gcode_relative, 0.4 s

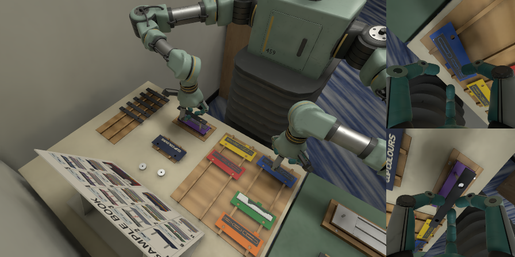R 367 -184 71, -11 -1 -99, -99 -4 11, 20, tips 0 -20 133, 14 10 132, -14 10 132. L 316 181 51, -7 0 -100, 100 -6 -7, 44, tips 0 30 132, 26 -15 133, -26 -15 133. Base. Camera 820 204 708, -49 -41 -77, -65 76 1

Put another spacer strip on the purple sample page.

T1 G91 G1 X-0.2 Y-0.6 Z-1.2 A0.0 B-1.0 C0.0 S5.2
T2 G91 G1 X-0.4 Y-0.8 Z-7.1
